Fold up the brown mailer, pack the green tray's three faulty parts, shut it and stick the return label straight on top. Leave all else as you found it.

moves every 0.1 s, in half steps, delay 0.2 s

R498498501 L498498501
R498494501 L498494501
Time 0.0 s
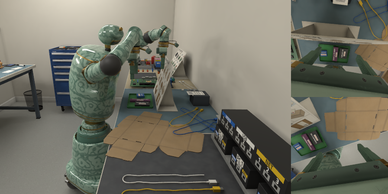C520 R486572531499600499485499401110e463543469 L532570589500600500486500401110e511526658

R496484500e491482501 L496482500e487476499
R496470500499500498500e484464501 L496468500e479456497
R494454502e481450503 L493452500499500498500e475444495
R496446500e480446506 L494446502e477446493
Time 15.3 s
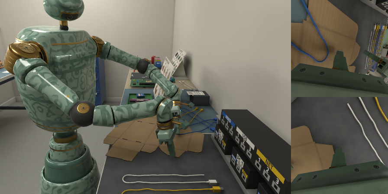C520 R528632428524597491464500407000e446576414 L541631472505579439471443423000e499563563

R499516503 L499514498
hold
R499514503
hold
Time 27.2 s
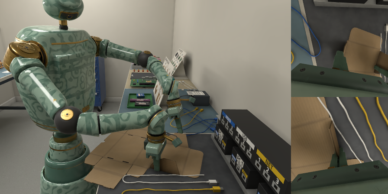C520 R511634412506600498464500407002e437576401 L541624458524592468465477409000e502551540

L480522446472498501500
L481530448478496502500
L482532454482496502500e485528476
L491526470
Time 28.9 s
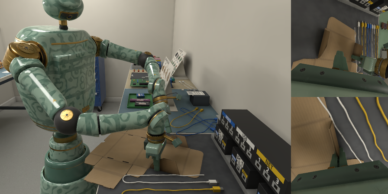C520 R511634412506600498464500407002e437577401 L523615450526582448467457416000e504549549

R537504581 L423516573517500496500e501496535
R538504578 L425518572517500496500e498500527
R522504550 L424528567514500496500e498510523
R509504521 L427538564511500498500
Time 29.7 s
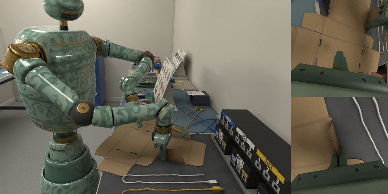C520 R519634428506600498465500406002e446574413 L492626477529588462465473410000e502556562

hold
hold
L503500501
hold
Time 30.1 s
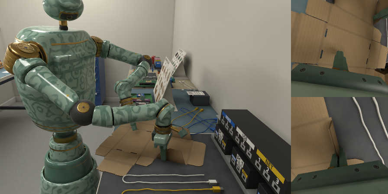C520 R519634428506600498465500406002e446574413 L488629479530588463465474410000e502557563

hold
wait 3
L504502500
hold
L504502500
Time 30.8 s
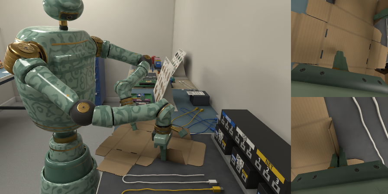C520 R519634428506600498465500406002e446574413 L489629480530588463465474410000e502557563

hold
hold
L502512492
R500514500 L501522487500502500500
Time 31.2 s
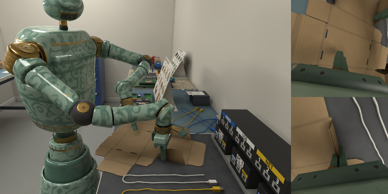C520 R519634428506600498465500406002e446574413 L489629480530588463465474410000e502557563

R501508502499504498500 L502528492
R499498503500506500500 L502526496e497508495
R494478506505504508500 L502518499
R487456509509502518500 L502514499501500502500
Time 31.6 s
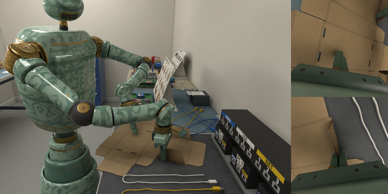C520 R519634428506600497464499407002e446575413 L489634478529588463464474410000e501560561

R476448515510502520500
R469448522509502518500
R461452528505500508500 L504516500
R459458529500500493500
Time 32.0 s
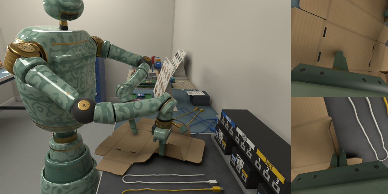C520 R515626428496600500462499407003e447571412 L489633478529588463464474410000e501559561

R458466527495500482500
R460476526494500475500
R461484525492500472500
R461492525491500470500
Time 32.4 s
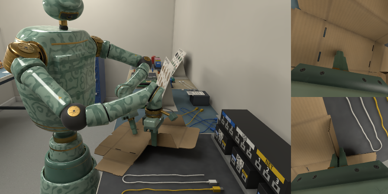C520 R508618431511599494462499408002e439576402 L489634478528588463464474410000e501559561

R460498526491500470500
R461504525492498472500
R461512525491498470500
R460520523491500470500
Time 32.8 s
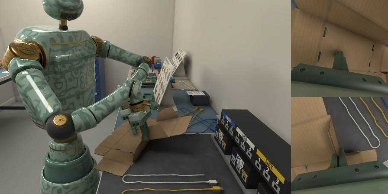C520 R500614435534593485462499408002e430581397 L489634478529588463464474411000e501559561

R459530524489500469500
R464538521489498469500
R468550521489498469500
R473560517489500472500
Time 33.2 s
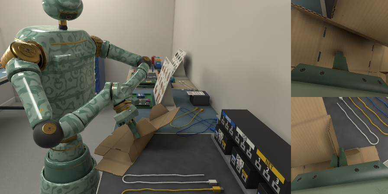C520 R491615439555580477462499408003e419587396 L489634478529588463463474411000e501559561

R479568516491500470500
R481580512493500478500e467514497
R489576509499498491500
R508506497501500502500 L506504498501500502500
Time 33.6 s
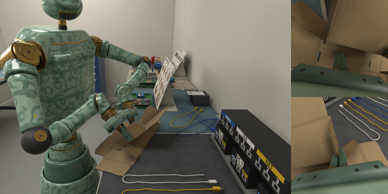C520 R485620441571564471462500408003e411592396 L489634478530588463463474411000e501559561

hold
hold
hold
hold
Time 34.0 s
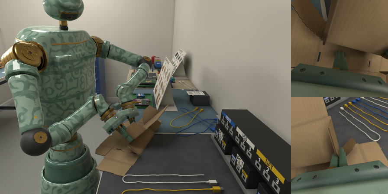C520 R486619441571564471462500407003e410592396 L490633478529588463464474410000e501559561

hold
hold
hold
R519500493505502516500 L502510499
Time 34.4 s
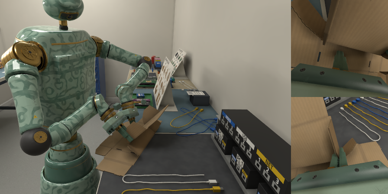C520 R486619441571564471462500407003e410592396 L490634478529588463464474410000e501559561

R535492485512502530500e537484502 L503514498498502501500
R548488479515502535500e549474502 L502516499499502503500
R555490474517504534500e554472503
R564494471516504532500
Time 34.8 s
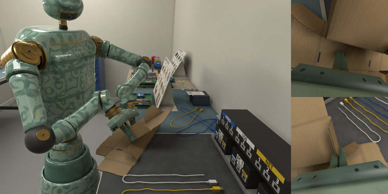C520 R491617439558577476463499407003e417589396 L490634478529588462463473411000e501559561

R568500468515504531500
R547508477510504520500
hold
hold
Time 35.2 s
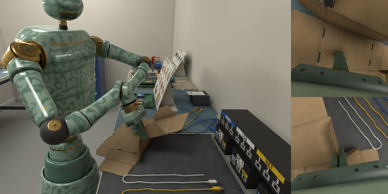C520 R503614435540590483462500407003e428583398 L490634478529588462463473411000e501559561

hold
hold
R502502499500500500500
hold
hold
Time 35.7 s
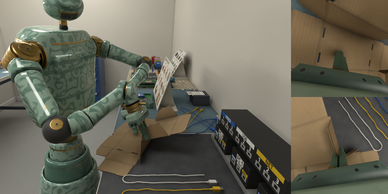C520 R503614435541590483463500407002e428583398 L490634478529588462463473411000e501559561

hold
R500500500500500500500
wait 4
R502500499501502502534 L500490500
R497494499 L500468500502502503500
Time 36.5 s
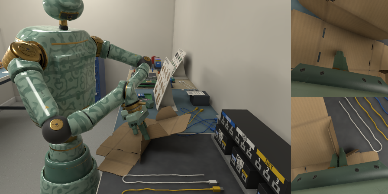C520 R503614435541590483464499407002e428583398 L490634478529588462463473411000e501559561

R480462506500506500500 L502468496496506512500
R456434514 L502484496492508524500
R434432526500500500500 L505494492490510528500
R419450533501496502464 L506496491491512530500
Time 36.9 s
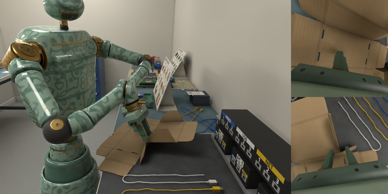C520 R500609435540590483461500408036e429581397 L490629477522589460462470412000e502555565

R426474533499488503500 L506496491491512530500
R441490531498478504500 L505496492489512531500
R457504530497468507500 L505496492488512529500e504482502
R466510529497462507500 L511498488490510528500
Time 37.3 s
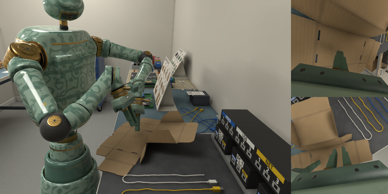C520 R485600442541590485467500406000e428578392 L492628475499588453464456418000e502551568

R470514527499460506500e477526508 L525506479492508522500
R471514526499460506500e477526508 L533514474494506516500
R472514527499462506500e480522506 L522512483
R472514527499462506500e482518505
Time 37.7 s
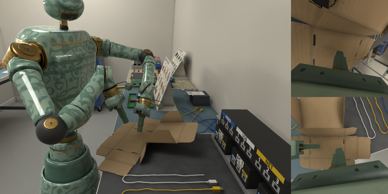C520 R478602448540591495494497400000e424582393 L496629472480583448468444424000e503551566

R471514528498462504500e482516505
R470514527498462504500e484516505
R470514527499462506500e485516507
R472512527499460506500e488514508
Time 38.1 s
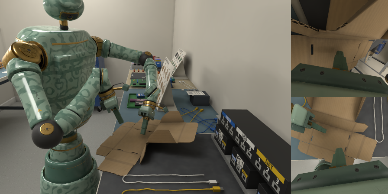C520 R472605453537593505522496403000e420586394 L498630471478582447468443424000e503552565

R472512527499460506500e490512506
R471514528498462504500e491510508
R471514528498462504500e492510510
R472514527499462506500e493512512
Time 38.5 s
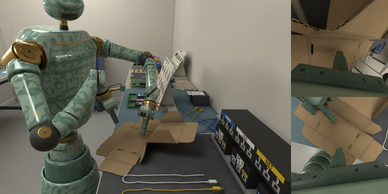C520 R466608459530594514550497413000e418588396 L498630471478582447468443424000e503552565

R472520527499460506500
R471530528499460506500
R471548533498462504500
R471566536498462504500
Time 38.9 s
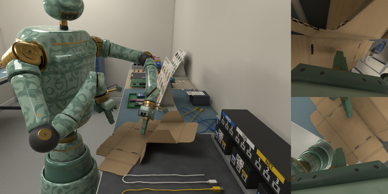C520 R460612465522595520573498431000e416592398 L498630471478582447468443424000e503552565

R470578538497460507500e458540539
R472576534499462506500e462534536
R481546522499478503500 L500500500498500501500
R493516507
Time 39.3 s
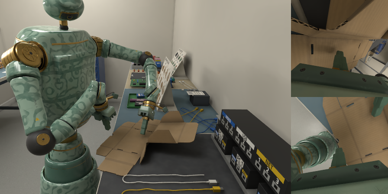C520 R454626473511597523589500455000e408599405 L498630471478582447468443424000e503552565

hold
hold
hold
hold
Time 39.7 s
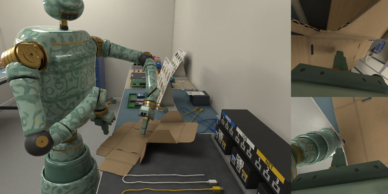C520 R452630474510597524592501461000e407600406 L498630471478582447469442425000e502553565

L497500499
R498498501 L496498500
hold
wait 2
R507494493503514498500 L508460509502500499500
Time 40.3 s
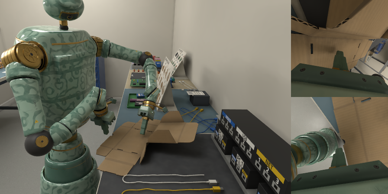C520 R452630474510597524592501460000e407600406 L497630471478582447469442425000e502553565

R516488488506530498500 L515424516502500499540
R519486485509538499500 L519412519502500496540
R521488484509538499500 L521426518507500493540
R521488484508538497500 L528448513515498486517
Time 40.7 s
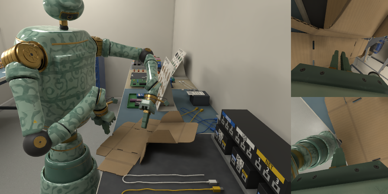C520 R455628472515596525584502445000e405600405 L500618473479582447468443424038e503545570

R518486484508538497500 L533468510520496480500
R519486485509538499500e486506504 L534480509523494476500
R521488484509538499500e488508508 L536482508522494474500
R519490485509538499500e490506506 L536482508522494474500e504448462
